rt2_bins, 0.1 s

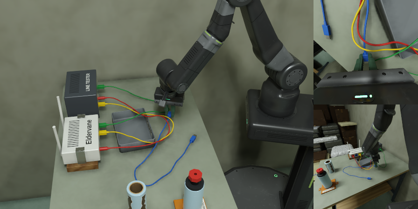R 488 114 57, -1 -16 -99, 100 -5 0, 14. Base. Camera 345 1195 939, 14 -78 -61, -98 -18 0

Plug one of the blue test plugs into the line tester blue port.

0 136 117 133 125 128 154 255 128 128 128
